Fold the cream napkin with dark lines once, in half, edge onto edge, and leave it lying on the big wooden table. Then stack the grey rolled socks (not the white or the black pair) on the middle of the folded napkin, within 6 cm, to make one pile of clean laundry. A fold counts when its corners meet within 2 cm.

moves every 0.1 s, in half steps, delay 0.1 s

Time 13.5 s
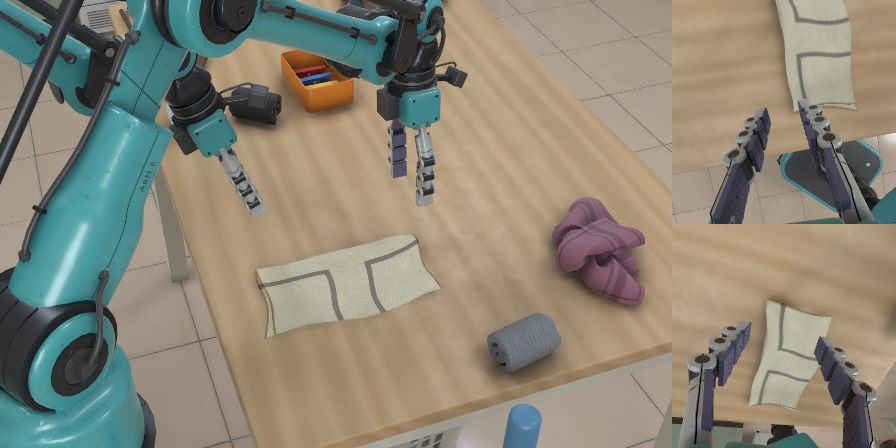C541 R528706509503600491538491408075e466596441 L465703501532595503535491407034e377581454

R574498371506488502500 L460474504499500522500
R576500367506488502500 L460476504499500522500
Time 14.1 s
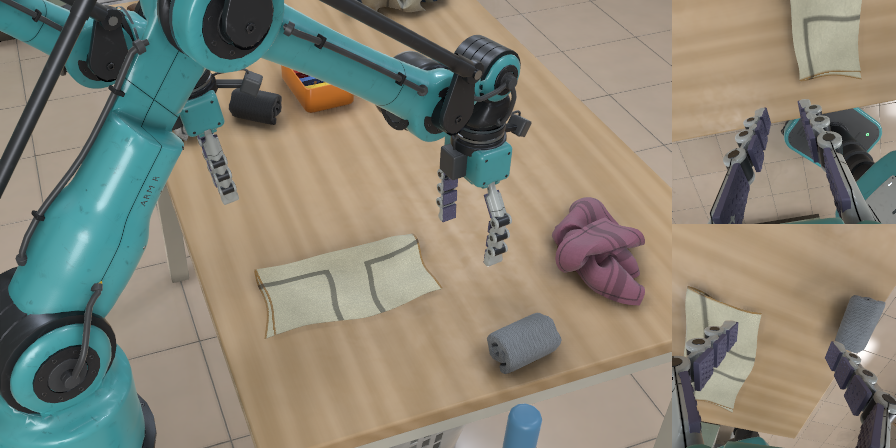C541 R546707477501600498547498412097e473593426 L456697503515599501535496406034e374580453

R565524389504490500500 L456482506499502522500
R554528406502492500500 L456484506499500520500
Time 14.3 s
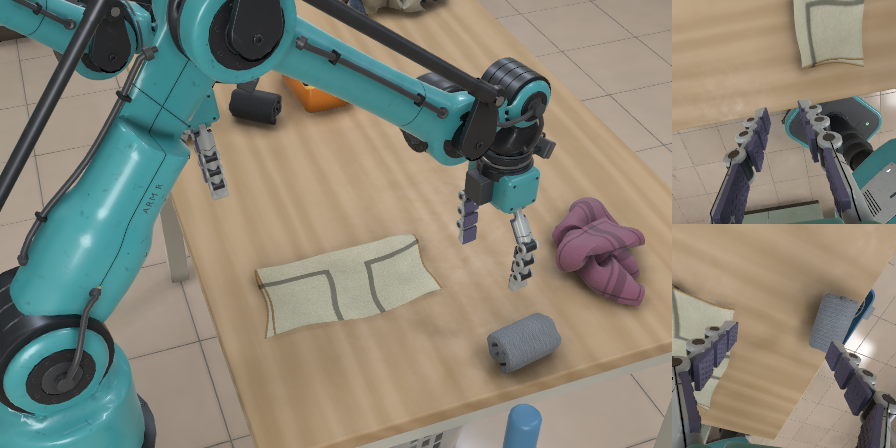C541 R553709467500600499550499414097e476593423 L453696503509600500535497406034e374580453

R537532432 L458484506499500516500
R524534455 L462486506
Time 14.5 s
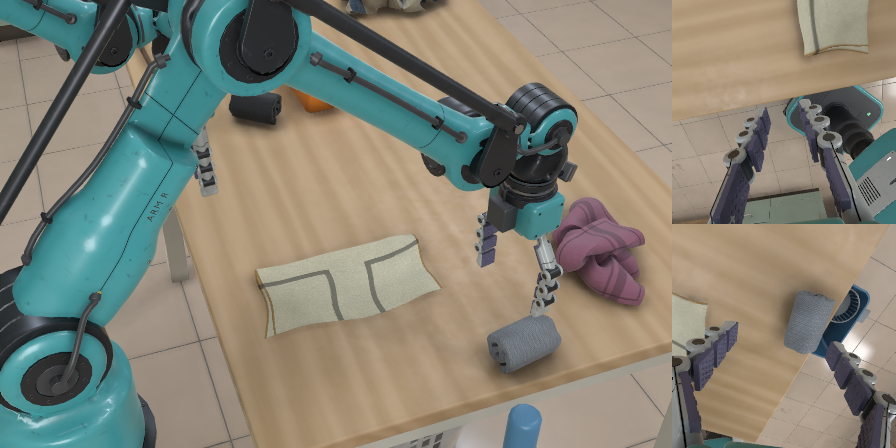C541 R557712460500600500552500415097e479595421 L449695504503600500534499406034e373579453

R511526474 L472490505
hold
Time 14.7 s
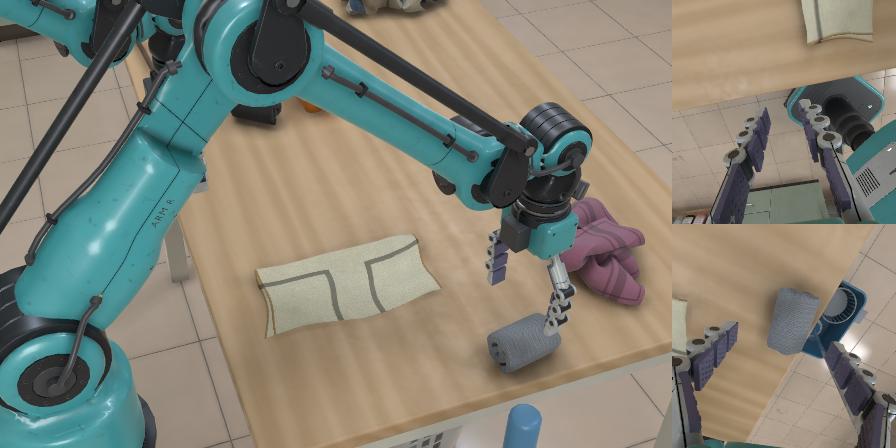C541 R559715456500600500553500415097e481596420 L447694504500600500535500406034e372579452

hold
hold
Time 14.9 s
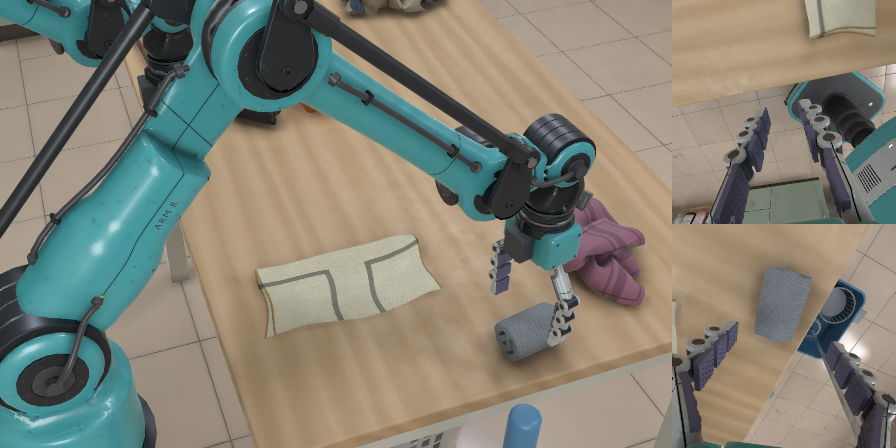C541 R560716455500600500553500415097e482597420 L445694505500600500535500406034e372579452

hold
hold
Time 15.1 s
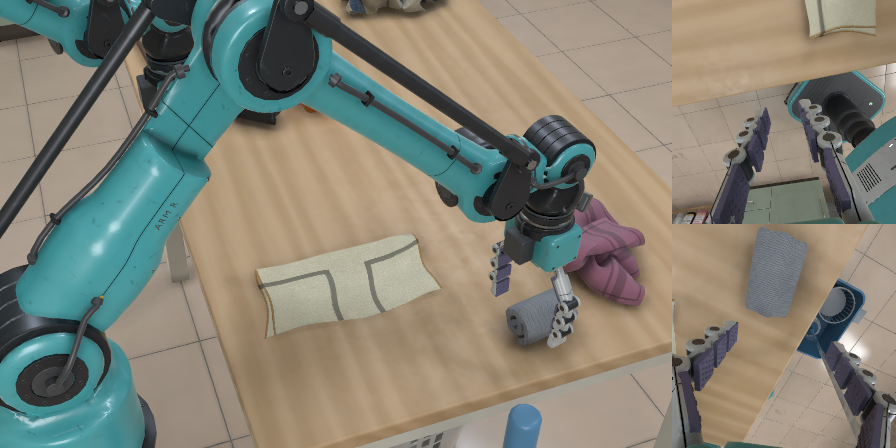C541 R560716455500600500553500415097e482597420 L445694505500600500535500406034e372579452

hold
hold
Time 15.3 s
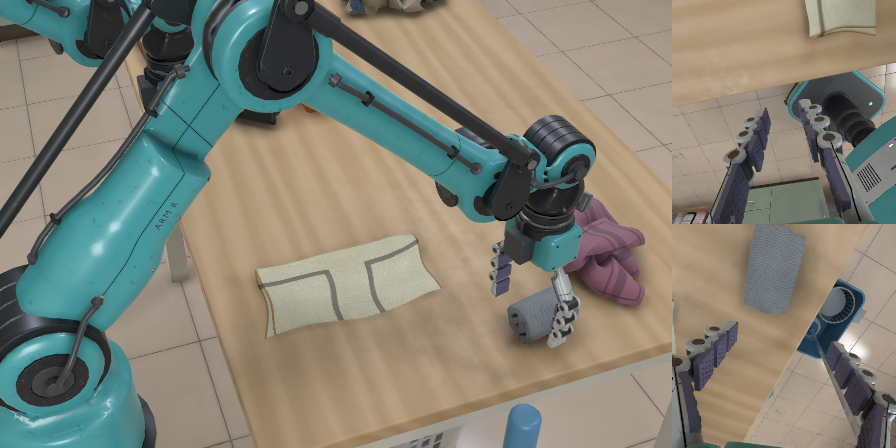C541 R560716455500600500553500415097e482597420 L445694505500600500535500406034e372579452

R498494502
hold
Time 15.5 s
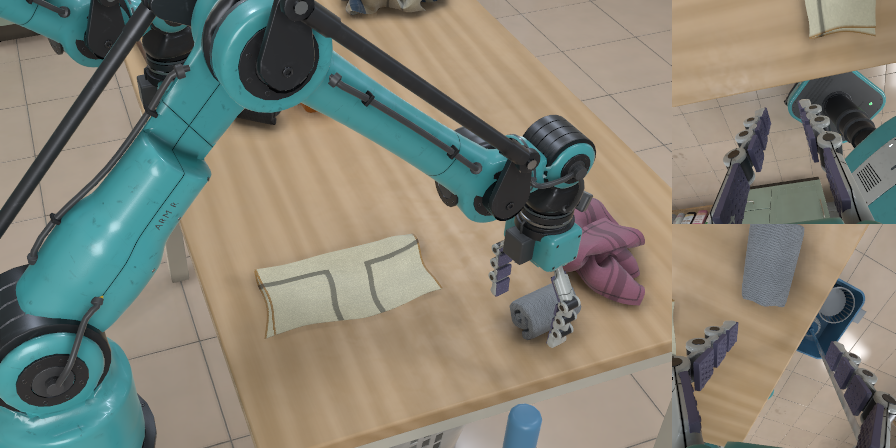C541 R560716455500600499553500415097e482597420 L445694505500600500535500406034e372579452

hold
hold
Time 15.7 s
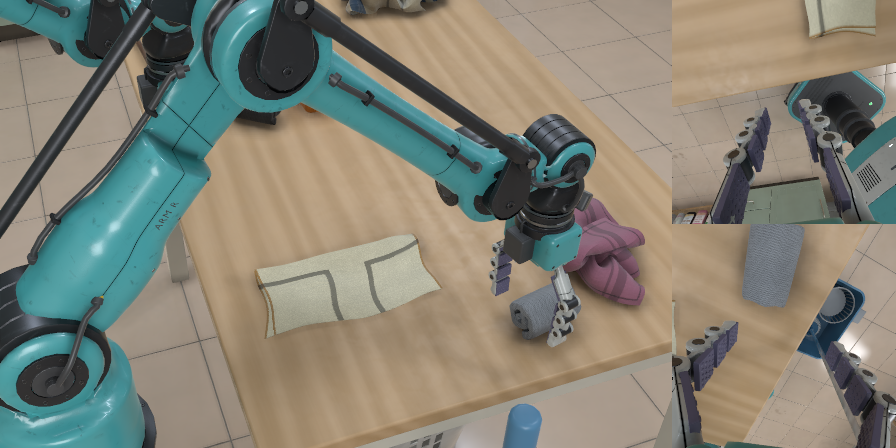C541 R560716456500600499553500415097e482597420 L445694505500600500535500406034e372579452

hold
R511490519500502500500
R526484539500504500500
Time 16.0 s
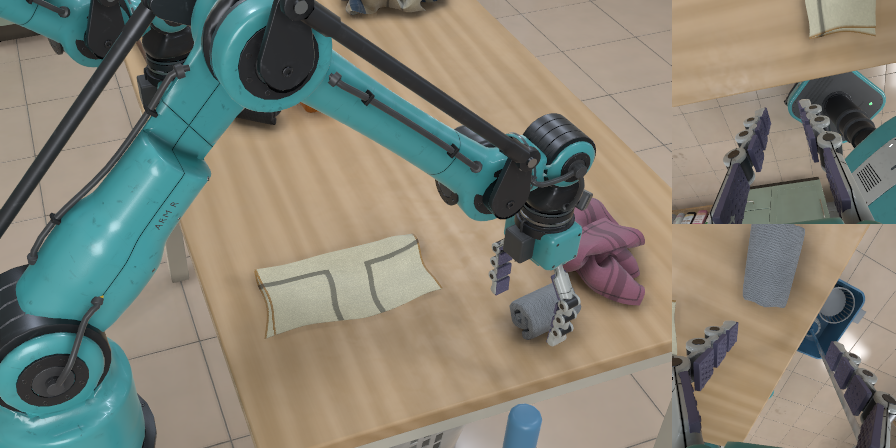C541 R560716456500600499553500415097e482597420 L445694505500600500535500406034e372579452

R541484564500506500500
R549490574500508500500
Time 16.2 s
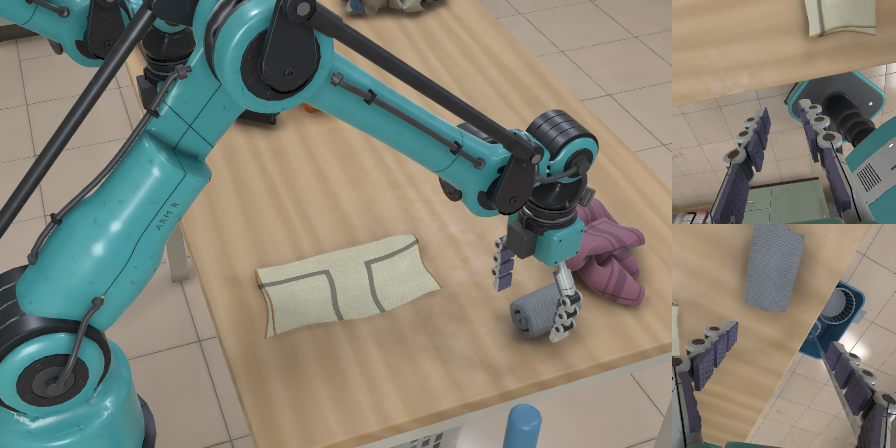C541 R562715459500600499552500414097e483599423 L445694505500600500535500406034e372579452

R545500568
R534508554502506498500
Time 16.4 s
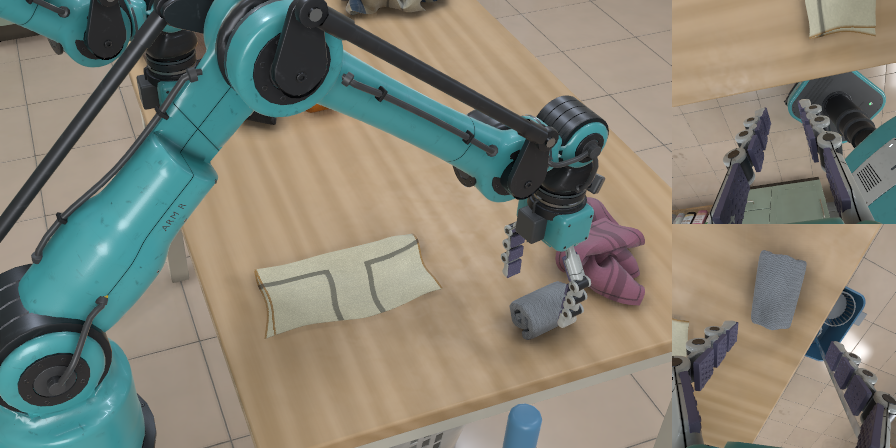C541 R566715464499600499550500414097e484601424 L445694505500600500535500406034e372579452

R519508531
hold
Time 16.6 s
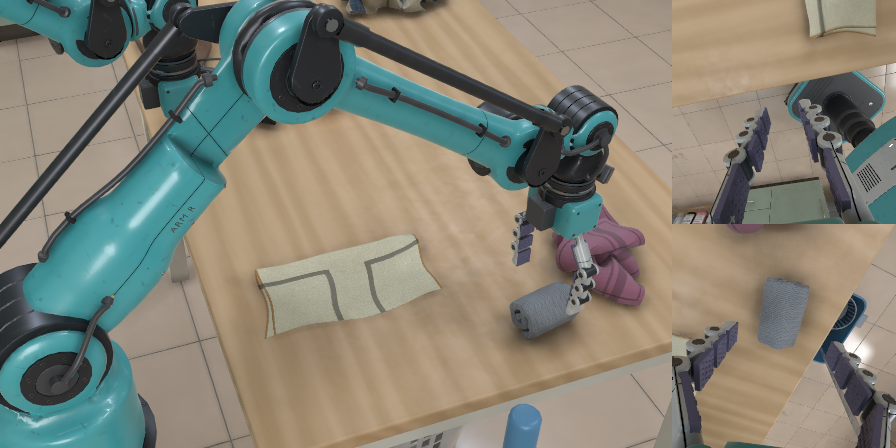C541 R570716470499600499548500412097e487606427 L446694505500600500535500406034e372579452

hold
R498496500
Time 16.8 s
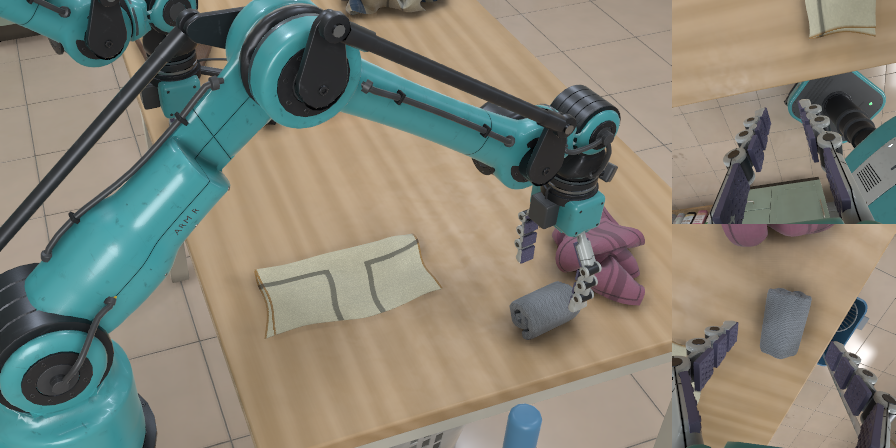C541 R570716471500600500548500412097e488606427 L445694505500600500535500406034e372579452

hold
hold
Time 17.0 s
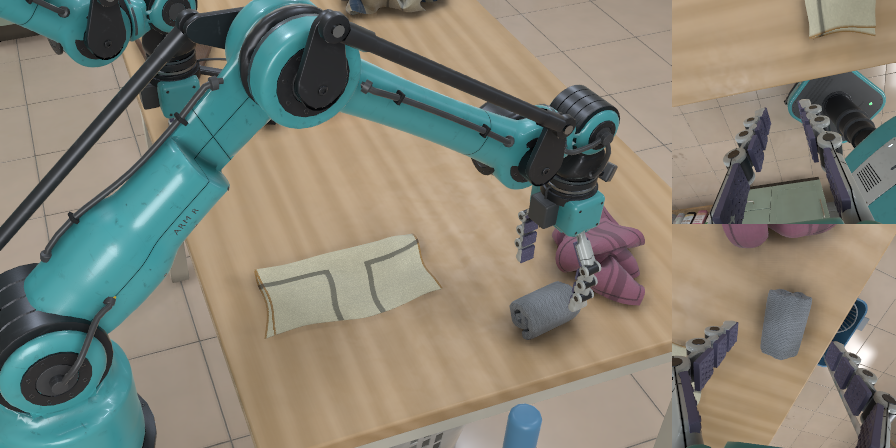C541 R570716471500600500548500412097e488606427 L445694505500600500535500406034e372579452

hold
hold
R498496498
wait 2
R496516498
R496536498
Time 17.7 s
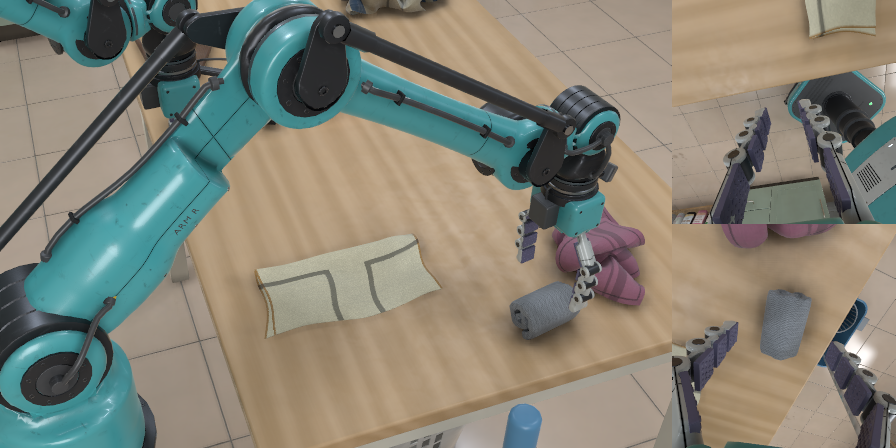C541 R570716471500600500548500412097e488606427 L445694505500600500535500406034e372579452

R496558498
R498564498
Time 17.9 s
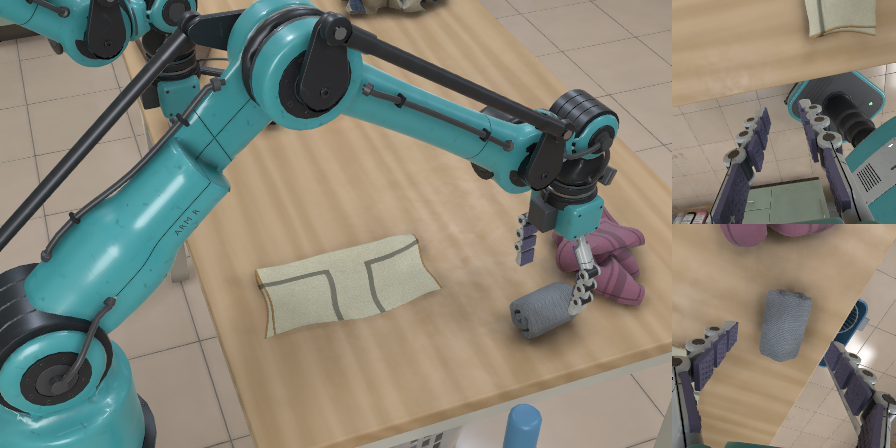C541 R570720471500600500548500412097e489608428 L445694505500600500535500406034e372579452

R496560498
R496546498
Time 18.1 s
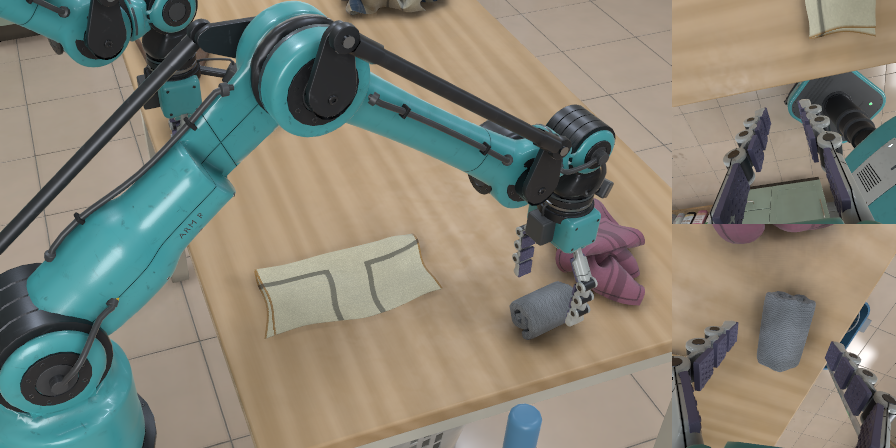C541 R570726471500600500548500412097e491611429 L445694505500600500535500406034e372579452

R496528498
hold
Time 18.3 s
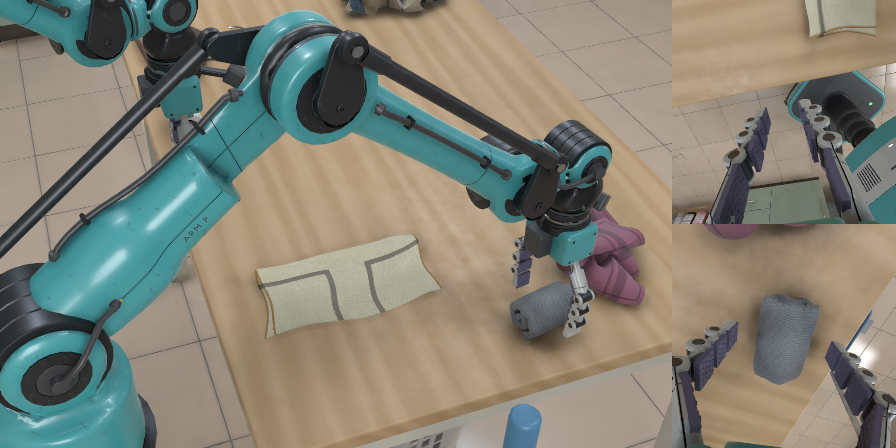C541 R570730471500600500548500412097e492613430 L445694505500600500535500406034e372579452

hold
hold
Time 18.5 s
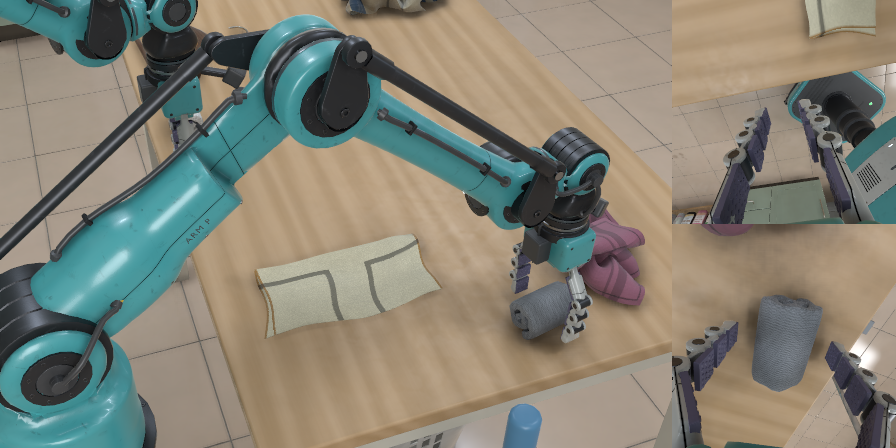C541 R570731470500600500548500412097e492613430 L445694505500600500535500406034e372579452

R498496500
hold
R498496500500500500460
R498496500500500500460
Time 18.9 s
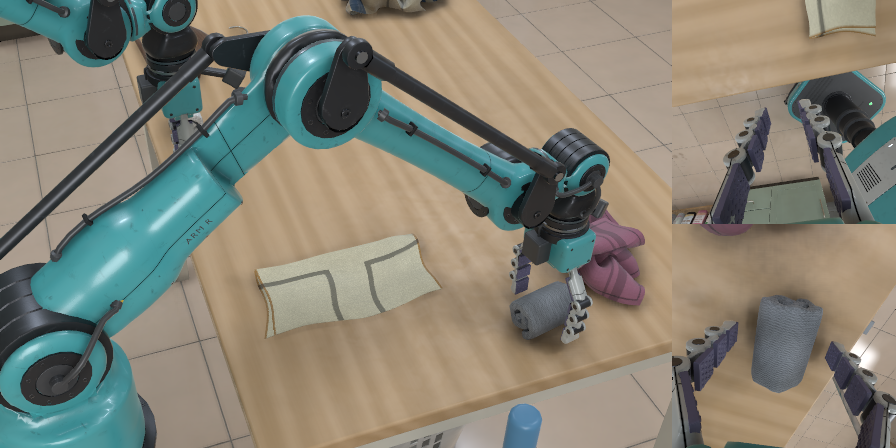C541 R570731471500600500548500412097e492613430 L445694505500600500535500406034e372579452

R498496500500500500460
R498496500500500500460
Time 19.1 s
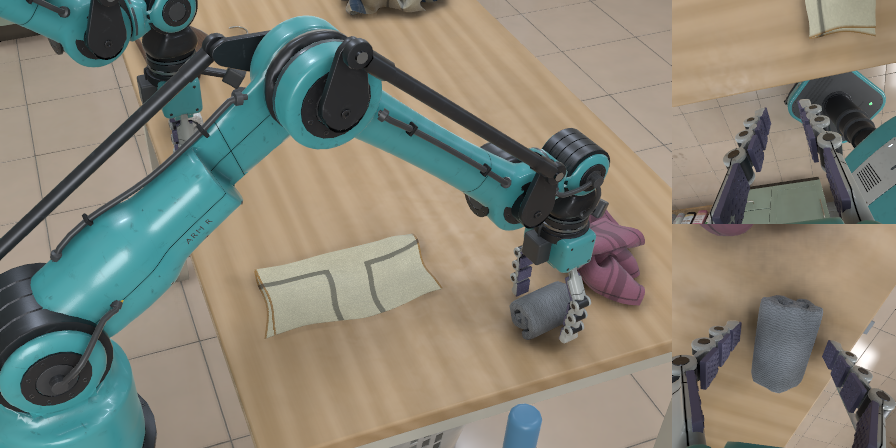C541 R570731471500600500548500412071e492613430 L445694505500600500535500406034e372579452

R498496500500500500469
R498496498
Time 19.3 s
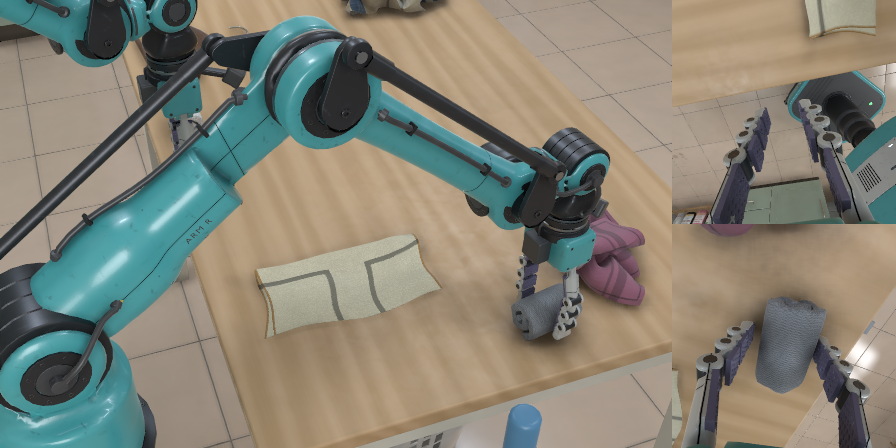C541 R570731471500600500548500412062e492613430 L445694505500600500535500406034e372579452

hold
hold
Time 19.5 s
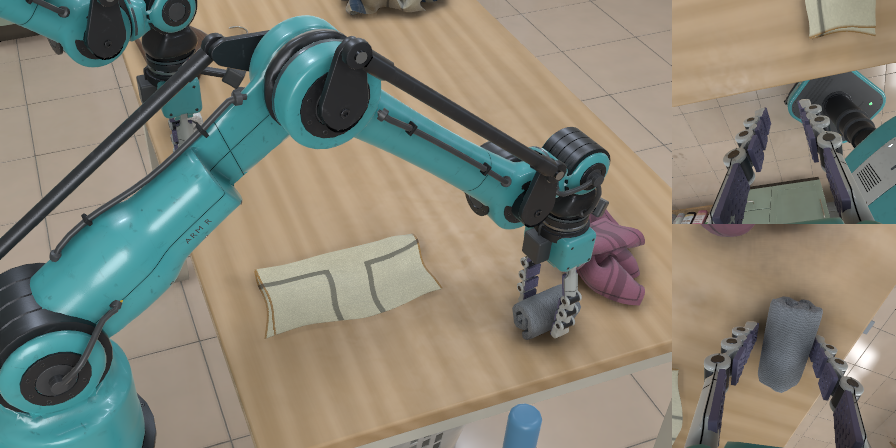C541 R570731471500600500548500412055e492613430 L445694505500600500535500406034e372579452

hold
hold
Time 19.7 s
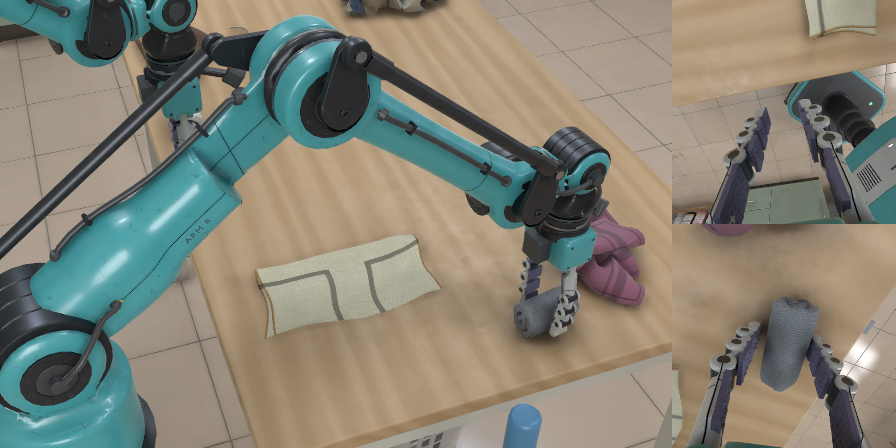C541 R570731471500600500548500412049e492613430 L445694505500600500535500406034e372579452

hold
hold
